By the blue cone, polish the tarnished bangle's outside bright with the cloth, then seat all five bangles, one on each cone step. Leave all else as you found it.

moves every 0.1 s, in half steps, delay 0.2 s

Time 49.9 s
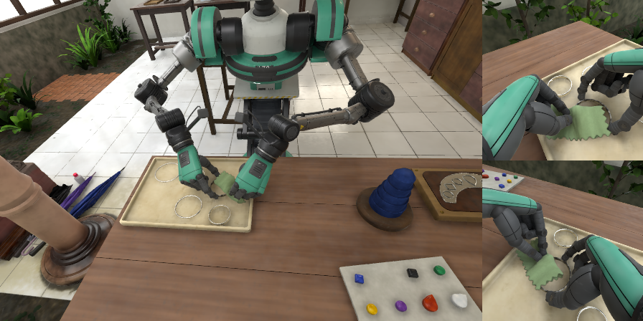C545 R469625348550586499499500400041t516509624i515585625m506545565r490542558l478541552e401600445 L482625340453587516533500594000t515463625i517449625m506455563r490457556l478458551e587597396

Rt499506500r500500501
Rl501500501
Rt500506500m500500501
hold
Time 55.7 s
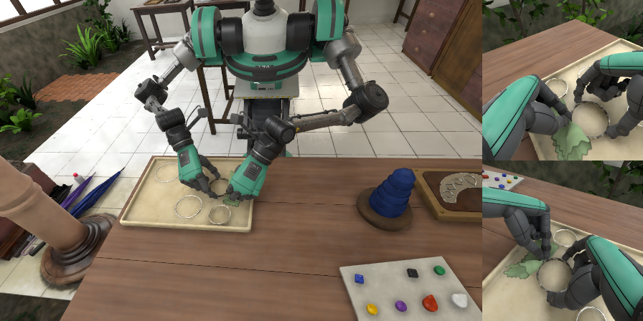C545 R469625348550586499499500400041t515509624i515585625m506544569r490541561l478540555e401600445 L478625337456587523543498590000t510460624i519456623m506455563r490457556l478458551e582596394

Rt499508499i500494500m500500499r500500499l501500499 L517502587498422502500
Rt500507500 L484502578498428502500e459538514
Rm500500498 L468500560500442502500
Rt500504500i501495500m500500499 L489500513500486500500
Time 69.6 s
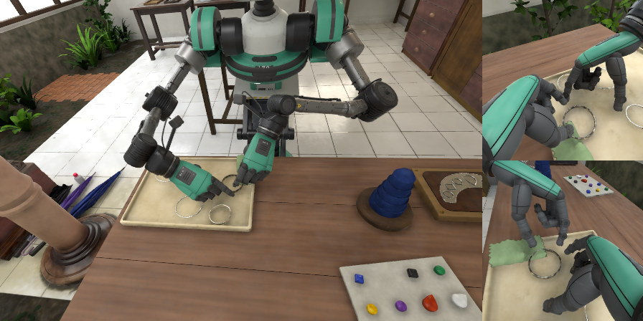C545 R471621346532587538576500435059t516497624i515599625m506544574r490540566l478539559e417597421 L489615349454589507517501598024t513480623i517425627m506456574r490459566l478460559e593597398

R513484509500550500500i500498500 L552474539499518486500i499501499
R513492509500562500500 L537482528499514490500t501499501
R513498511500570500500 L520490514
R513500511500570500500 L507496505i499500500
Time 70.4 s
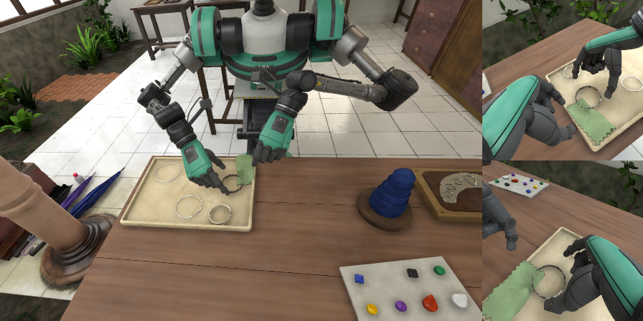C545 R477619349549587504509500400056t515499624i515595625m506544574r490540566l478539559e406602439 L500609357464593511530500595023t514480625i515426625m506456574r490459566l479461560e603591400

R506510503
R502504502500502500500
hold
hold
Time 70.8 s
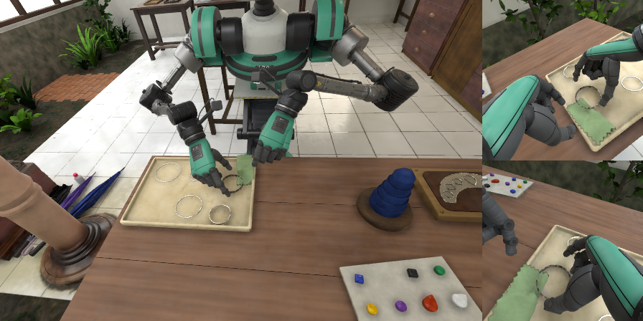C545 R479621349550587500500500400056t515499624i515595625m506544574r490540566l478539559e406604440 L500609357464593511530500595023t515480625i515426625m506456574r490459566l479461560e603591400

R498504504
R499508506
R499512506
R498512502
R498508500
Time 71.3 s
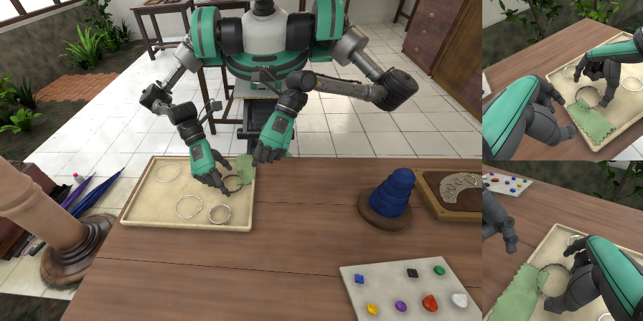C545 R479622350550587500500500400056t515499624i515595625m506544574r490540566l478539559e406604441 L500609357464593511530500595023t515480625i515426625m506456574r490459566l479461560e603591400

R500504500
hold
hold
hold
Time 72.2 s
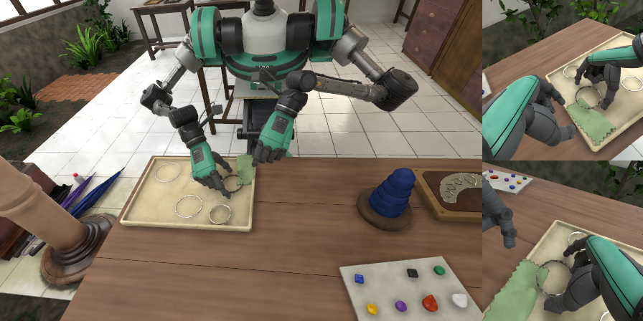C545 R478625350550587500500500400056t515499624i515595625m506544574r490540566l478539559e406605442 L500609357464593511530500595023t515480625i515426625m506456574r490459566l479461560e603591400

R500500500
hold
hold
hold
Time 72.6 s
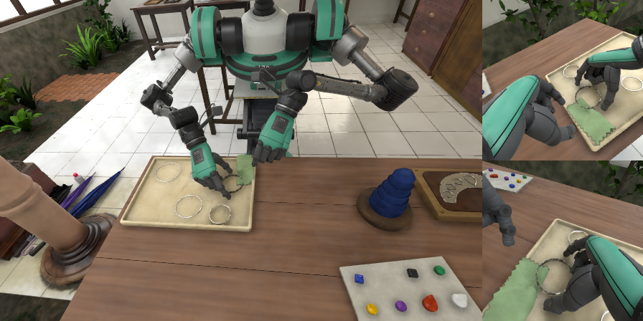C545 R478625350550587500500500400056t516498624i515595625m506544574r490540566l478539559e406605442 L500609357464593511530500595023t515480625i515426625m506456574r490459566l479461560e603591400

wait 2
R496502498500502498500t499503500i499497500
R494504499t500506500i500494500
R494506499i500494500
Rt499507500i500494500
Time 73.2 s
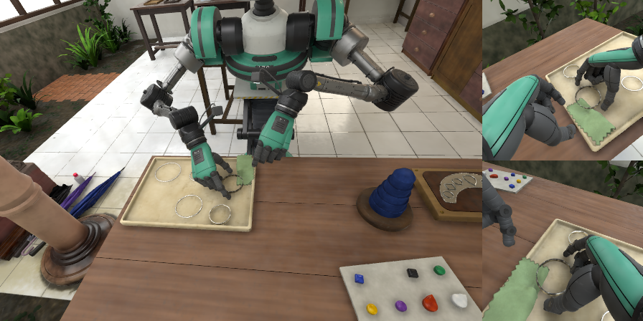C545 R478625350550586499499500400055t516499624i515594625m506544574r490540566l478539559e406605443 L500609357464593511530500595023t515480625i515426625m506456574r490459566l479461560e603591400

Rt498507500i499493500
Rt498507500
Rt498505501
R498506500t499510500i500490500m500500499r500500499l501500499
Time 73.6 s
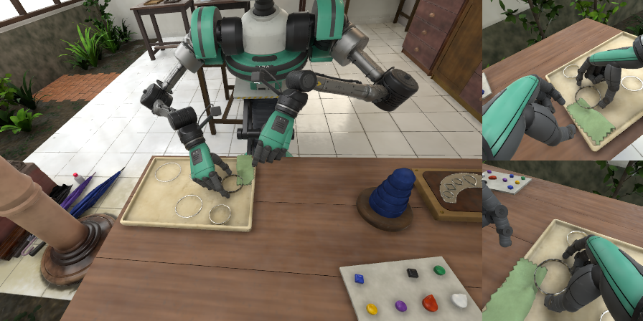C545 R478625350551586499499500400046t517505624i515588625m506544574r490540566l478539559e406605443 L500609357464593511530500595023t515480625i515426625m506456574r490459566l479461560e603591400

R490502499t499516500i501485500m500500497r500500497l501500497
R482500498t499517499i501484499
R470500497m500500497r500500497
R461500496t499510500i500491500m500500497r500500497l501500498
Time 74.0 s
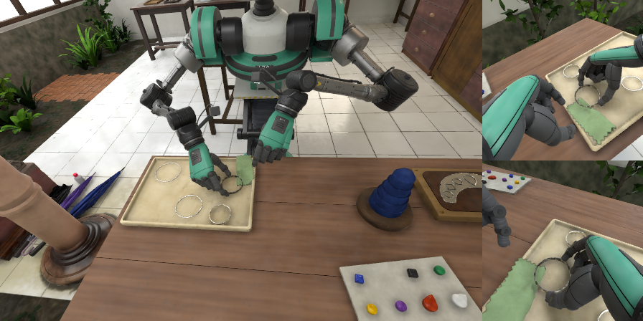C545 R476625350550586499499500400039t517509624i516583625m506544571r490540563l479540557e405604443 L500609357464593511530500595023t515480625i515426625m506456574r490459566l479461560e603591400

R463500494t499500500i500502501m500500497l500500498
R476500496t498489501i499511501m500500505r500501504l500500503
R488502497t498487500i499512500r500501504
R494504499t498488500i499511500l500500503
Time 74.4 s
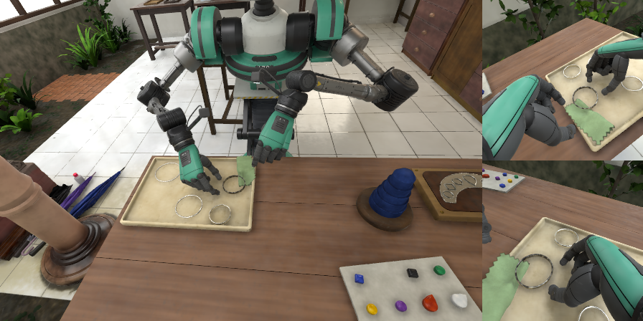C545 R469625349550586499499500400028t516517624i516576625m506544570r490540562l479539556e403602445 L500609357464593511530500595023t515480625i515426625m506456574r490459566l479461560e603591400

Rt497491499i499507499r500500502l500500502
R500500500
Ri499503500
Rt498499500i500500501
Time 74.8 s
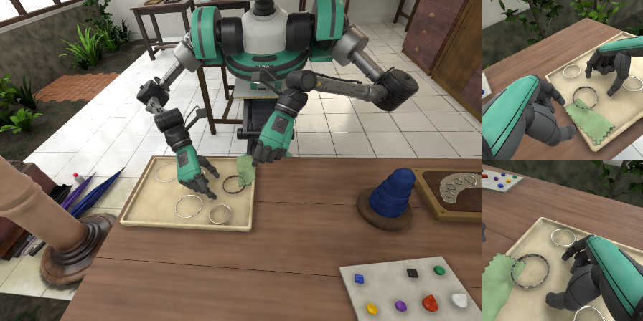C545 R468625348550586499499500400045t515506624i515587625m506544575r490540566l479539560e402602445 L500609357464593511530500595023t515480625i515426625m506456574r490459566l479461560e603591400

Ri500497500
Rt499502500i500496500
Rt499498500i500501500
R500498500t499491500i500509500
R500494500t500489500i501512500
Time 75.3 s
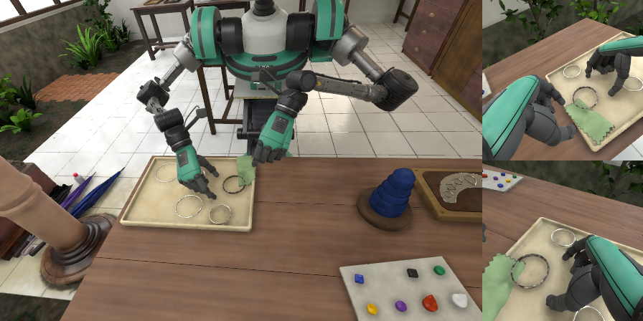C545 R468625348550586499499500400045t514505624i515585625m506544575r490540566l479539560e402602445 L500609357464593511530500595023t515480625i515426625m506456574r490459566l479461560e603591400

R500484500t500491500
R500476500t501500500i500502500
R500472500t501504500i500499500
R500474500
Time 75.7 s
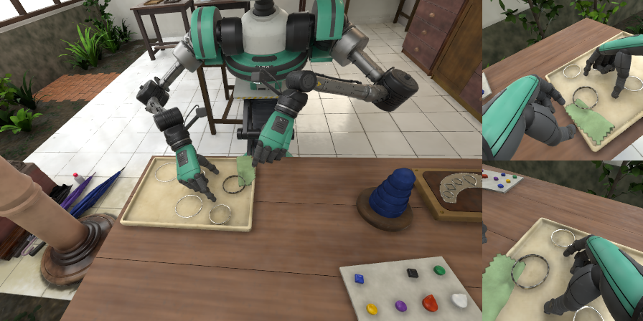C545 R468623348550586499499500400062t514494624i515597625m506544575r490540566l479539560e402601445 L500609357464593511530500595023t515480625i515426625m506456574r490459566l479461560e603591400

R500478500i500499500
R500484500
R502490500
hold
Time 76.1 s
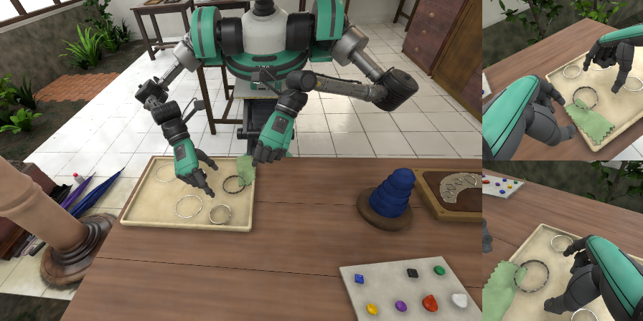C545 R468618348550586499499500400056t515498624i515595625m506544575r490540566l479539560e402600444 L500609357464593511530500595023t515480625i515426625m506456574r490459566l479461560e603591400

hold
hold
R512498503
R528498503
R543502504
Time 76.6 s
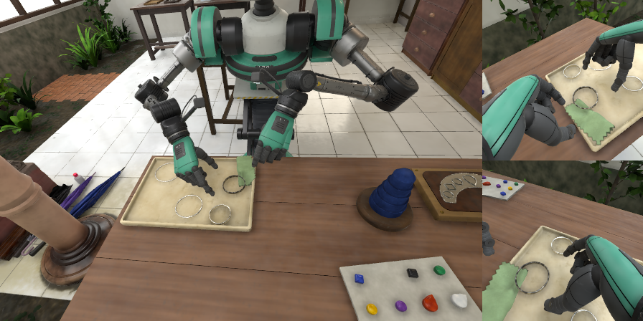C545 R469617348550586499499500400056t515498624i515595625m506544575r490540566l479539560e402600443 L500609357464593511530500595023t515480625i515426625m506456574r490459566l479461560e603591400

R549508503
R538510502
R526512503
hold
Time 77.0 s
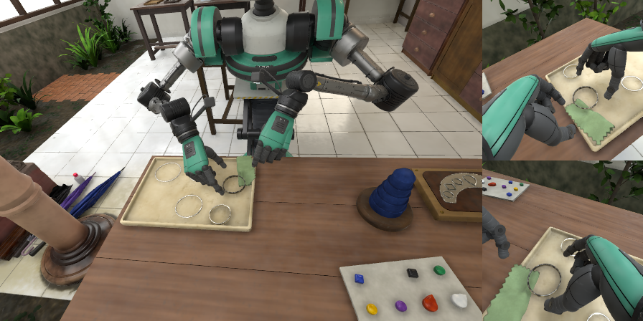C545 R477618349550586500499500400056t515498624i515595625m506544575r490540566l479539560e406603440 L500609357464593511530500595023t515480625i515426625m506456574r490459566l479461560e603591400

R504502502
hold
hold
R498508500
R498516502
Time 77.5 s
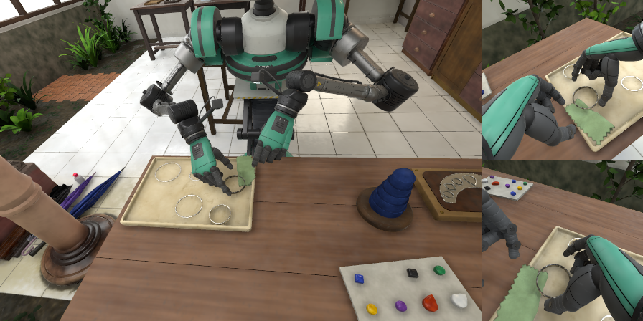C545 R480620349550586499499500400056t515498624i515595625m506544575r490540566l479539560e407604440 L500609357464593511530500595023t515480625i515426625m506456574r490459566l479461560e603591400

R498520502
R498516502
hold
R500502500
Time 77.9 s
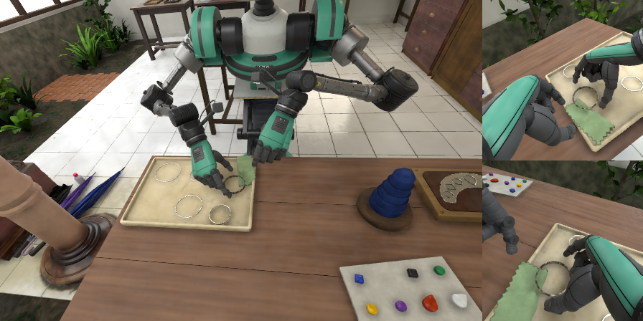C545 R479623349550586499499500400056t515498624i515595625m506544575r490540566l479539560e407605441 L500609357464593511530500595023t515480625i515426625m506456574r490459566l479461560e603591400

hold
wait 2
R500504500
R500508500
R500510502
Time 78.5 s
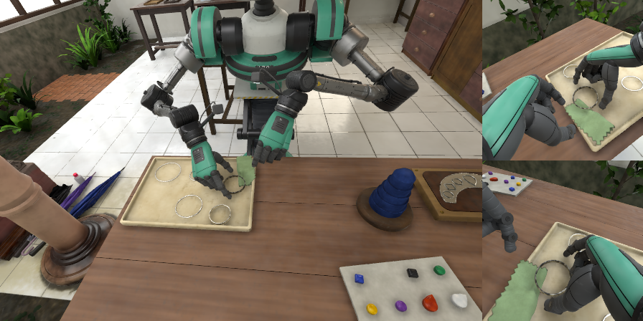C545 R479624349550586499499500400056t515498624i515595625m506544575r490540566l479539560e407605441 L500609357464593511530500595023t515480625i515426625m506456574r490459566l479461560e603591400

R500510502
R500510502
R500500500
hold
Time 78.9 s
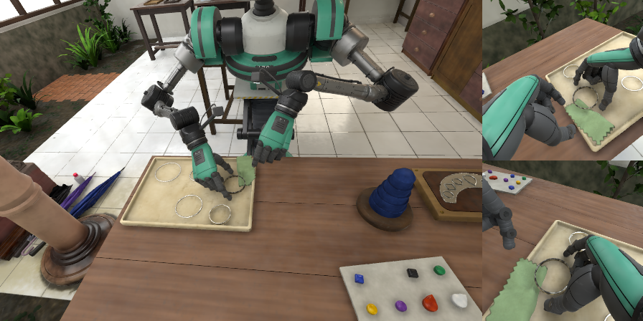C545 R479625349550586499499500400057t515498624i515595625m506544575r490540566l479539560e407605442 L500609357464593511530500595023t515480625i515426625m506456574r490459566l479461560e603591400

R502498500
hold
hold
hold
R498502500t500504500i500497500
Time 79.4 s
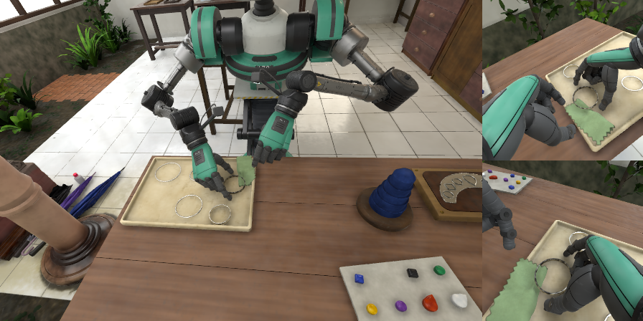C545 R479625349550586499499500400056t515498624i515595625m506544575r490540566l479539560e407605442 L500609357464593511530500595023t515480625i515426625m506456574r490459566l479461560e603591400

R496506498498498502500t500507500i500491500
Ri500494500
R498504500500500500500t499507500i500494500
Rt498507500i499494500
Rt498504500i499498500
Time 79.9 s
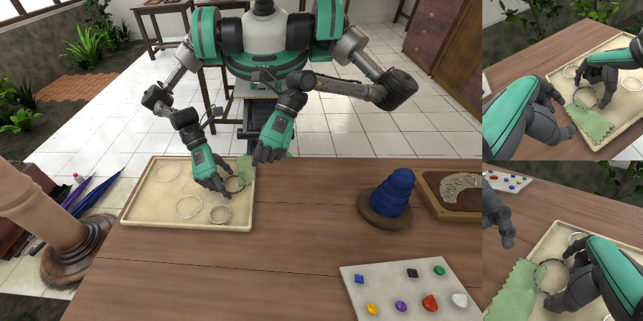C545 R479625349550587499499499400050t517502624i516589625m506544575r490540566l479539560e407605442 L500609357464593511530500595023t515480625i515426625m506456574r490459566l479461560e603591400

R500506500t499508501i500493501m500500499r500500499l500500499
Rt499514500i500487500m500500497r500500497l500500497
R494502501t499518499i501483499l501500497
R488500499t499515499m500500497r500500497
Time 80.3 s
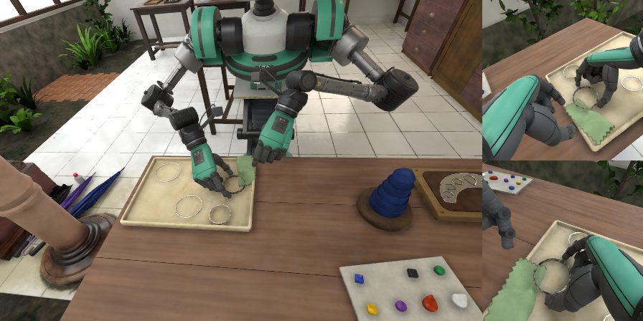C545 R479625349550586499499499400041t517508624i515584626m506544573r490541565l479539559e407605442 L500609357464593511530500595023t515480625i515426625m506456574r490459566l479461560e603591400

R478500498t499512499m500500497r500500497l501501498
R470498499t499507500i500496500m500500497l500500498
R464498500t499497501i500505501m500500497r500500497l500500498
R466498497t499490501i499510501m500500505r500500505l500498503
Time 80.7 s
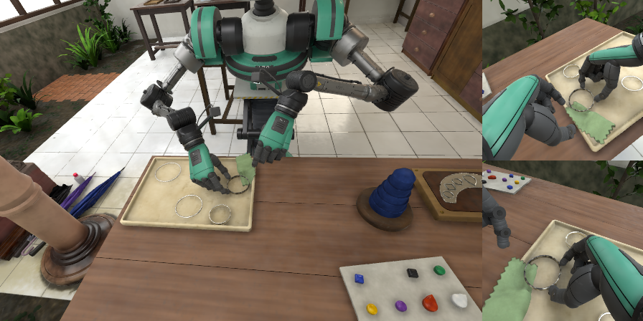C545 R475625349550587499499500400022t517521623i516571624m506544570r490540562l479540556e405604443 L500609357464593511530500595023t515480625i515426625m506456574r490459566l479461560e603591400

R474500499t499487500i499511500l500499503
R486500499t498488500r499501504
Rt499491500r499500501l500500501
R500500500l500500501
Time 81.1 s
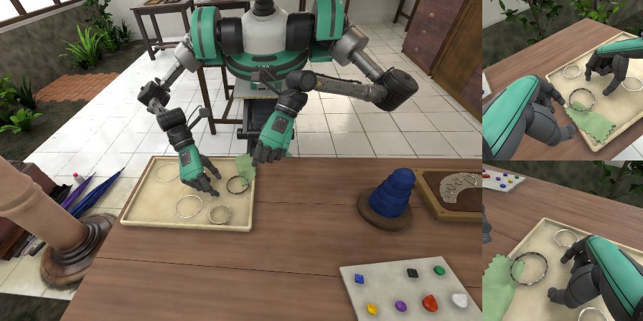C545 R469625349550587499499499400036t516511624i515582625m506544574r491540565l479538558e403603445 L500609357464593511530500595023t515480625i515426625m506456574r490459566l479461560e603591400

Rl500500501
R502500500t499499499
R506500501t499501499
R502500502t499502499
